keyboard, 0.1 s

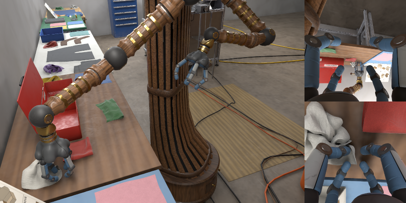R -410 724 668, 0 100 0, 94 0 -35, 42, tips 0 -30 179, 31 0 179, 0 31 179, -31 0 179. L 175 550 1139, -47 82 -33, 88 41 -25, 100, tips 0 60 179, 60 0 179, 0 -59 179, -60 0 179. Base. Camera 1599, -2 51 86, 100 3 0

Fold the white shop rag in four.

-
